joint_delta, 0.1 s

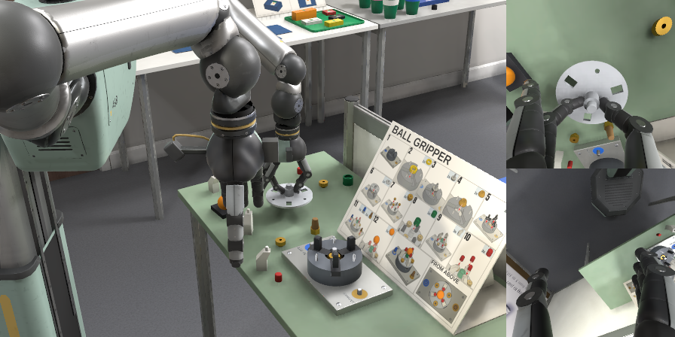R joints 152 61 -131 138 -81 29 69, 361 -301 395, 0 0 -100, 0 100 0, 126, tips 0 -75 145, 23 74 147, 0 74 147, -23 74 147. L joints 82 65 -115 105 -59 -11 -48, 423 382 70, 0 0 -100, 100 8 0, 18, tips 0 20 145, 23 -85 143, 0 -15 146, -23 -84 143. Torso joints 809. Base. Camera 440 -1092 897, -6 88 -46, 100 5 -4

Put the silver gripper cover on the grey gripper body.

R499500499498500500498500i500500500 L530464532533436511574485t500488496i500494496m500518492r500494496 B500500500
